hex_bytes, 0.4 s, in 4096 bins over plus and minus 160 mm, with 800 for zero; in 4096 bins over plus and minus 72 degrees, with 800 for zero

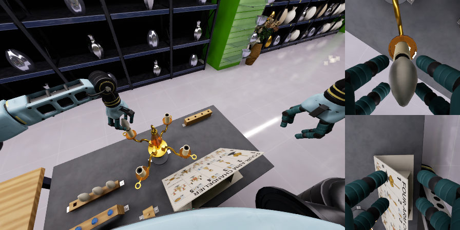R 423 336 223, 0 100 0, 44 0 -90, 33, tips 18 -25 131, 19 24 131, -19 24 131, -19 -24 131. L -227 449 324, 1 100 -1, -47 0 -88, 29, tips 19 23 131, 19 -23 131, -19 -23 131, -19 23 131. Base. Head -10 50. Camera 736, 0 77 64, 100 0 0

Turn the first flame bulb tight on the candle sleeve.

800800800800800800B3F8008008008008008008008008008008008007FB7FE7FF7F67F82F9BEF800800800800800800800800800800800800800800800800800
